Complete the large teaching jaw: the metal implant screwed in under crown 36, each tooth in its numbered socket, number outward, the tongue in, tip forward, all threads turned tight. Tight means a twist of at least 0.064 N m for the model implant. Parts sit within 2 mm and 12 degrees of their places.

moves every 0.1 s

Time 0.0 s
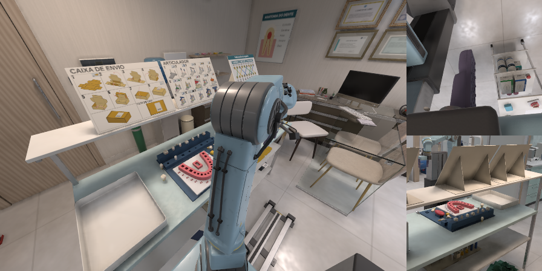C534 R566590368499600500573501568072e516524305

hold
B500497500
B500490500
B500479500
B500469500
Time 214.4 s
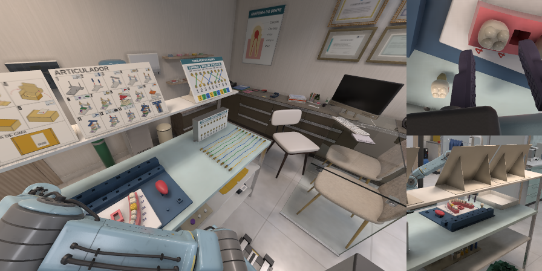C534 R369654318509599512599492490039e427566275

R493501492495465497500
R493502492495465497500
R493502492495465497503
R494502491496465498500
R494502491496465498500
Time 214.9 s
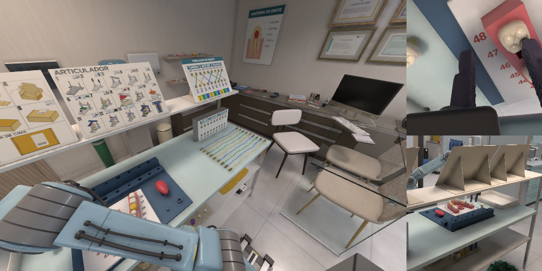C534 R366654314507599509583490555042e428564282

R494502492496465498500
R494502492496465499503
R494502492496465499500
R493502492497465499500
R493503492497464499500
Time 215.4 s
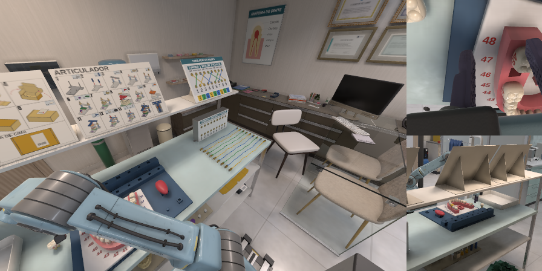C534 R362655309504600505529494595045e428564288

R494503491497464499500
R494502492497465500500
R494502492497465500504
R494502492498465500500e499503506
R493502492498465500503e498504506
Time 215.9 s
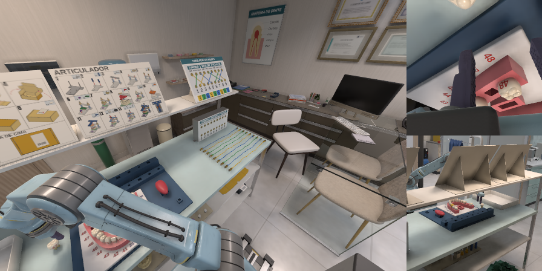C534 R359656305502600503462498593050e428565293

R493502491498465501500e499503508
R494502493498466501500e499503509
R495502493498469501500
R496502494498475501500
R497501496499482501503
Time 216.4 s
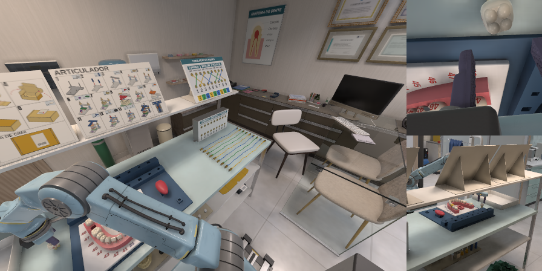C534 R356658301500600499419500558052e427567298

R498500497499488501500
R499500499
R500500500500499500500
hold
hold
R498503499500500500495
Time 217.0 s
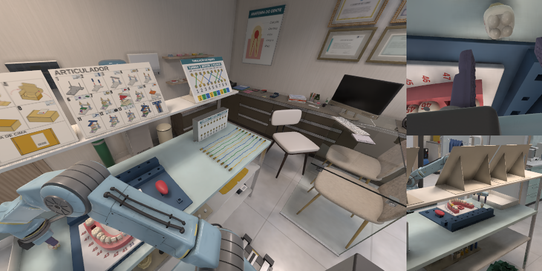C534 R355657301499600499414500552053e427568299

R495506498500501499487
R493509497501501499500
R492511497501501500495
R493513497
R495514499
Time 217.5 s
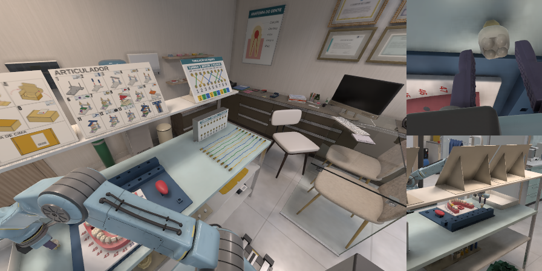C534 R352662299500600500415500553036e424573297

R498514499
R499510500500500500495
R499506500
R498502501
hold
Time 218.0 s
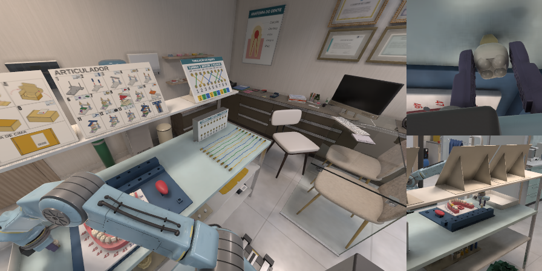C534 R351667299500600500415500553031e422577298

hold
R500500500500500500469
hold
hold
hold
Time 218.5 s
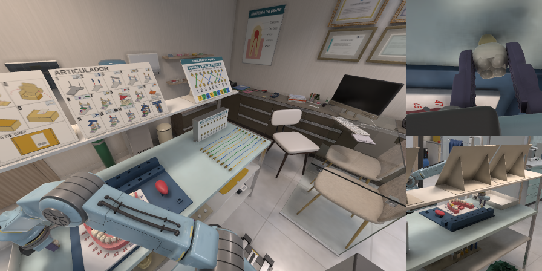C534 R351667299500600500415500553028e422577298

hold
hold
R502495501500503500500
R505490502500508500500
R510486504501516500500
R515486507501524499500
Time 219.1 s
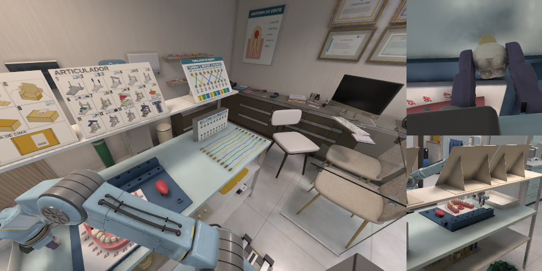C534 R353664300500600500423500564028e424573297

R519485508501530500500
R521484510501534500500
R522482510501535500500
R522482510501535500500
R522483509501536500500
